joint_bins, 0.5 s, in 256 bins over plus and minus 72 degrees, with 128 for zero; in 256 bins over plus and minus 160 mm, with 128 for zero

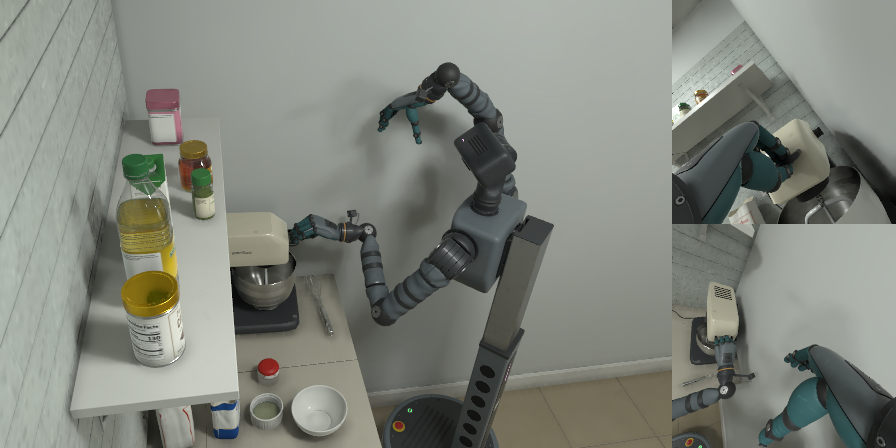R joints 163 -5 -97 43 -57 109 -129, 319 54 642, 0 0 -100, 100 0 0, 96, tips 15 -12 123, 21 106 124, 4 106 125, -13 107 122, -28 104 102. L joints 27 16 -34 110 -59 -83 59, 541 232 284, 64 54 -54, -40 -36 -84, 0, tips 14 -41 123, 22 -54 126, 5 -52 125, -13 -53 122, -28 -57 110. Torso joints 770. Camera -338 1407 1422, 43 -68 -59, -82 -56 6

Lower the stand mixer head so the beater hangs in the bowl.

128 128 128 128 128 128 128 255 128 128 128 128 128 128 128 128 128 128 128 128 128 128 128 129 127 128 129 128 127 126 0 125 144 134 129 116 132 129 125 129 128 124 129 126 124 128 128
